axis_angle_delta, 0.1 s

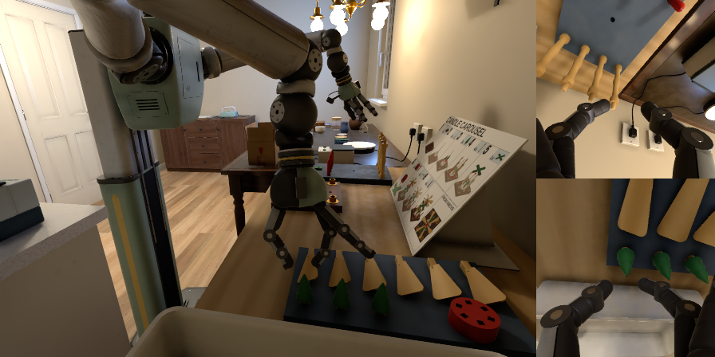R 422 -492 107, 2 -31 -95, 100 3 1, 28, tips 0 -24 145, 23 101 131, 0 22 147, -23 101 131. L 716 272 241, 39 10 -92, -25 97 0, 34, tips 0 27 145, 23 -103 129, 0 -25 147, -23 -103 129. Base. Camera 389 -868 371, -4 95 -32, 100 3 -5

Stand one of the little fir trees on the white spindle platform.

right position: 0.0 -0.1 -0.5; rotation: -0.54 -0.33 0.78 0.3; thumb: 0.0 0.0 0.0; index: 0.0 0.3 -0.3; middle: 0.0 0.0 0.0; ring: 0.0 0.3 -0.3
left position: 0.0 0.0 0.0; rotation: 0.60 -0.37 -0.71 0.1; gripper: 3.5; thumb: 0.0 0.1 0.0; index: 0.0 0.0 0.0; middle: 0.0 0.0 0.0; ring: 0.0 0.0 0.0
base: 0.0 0.0 0.0
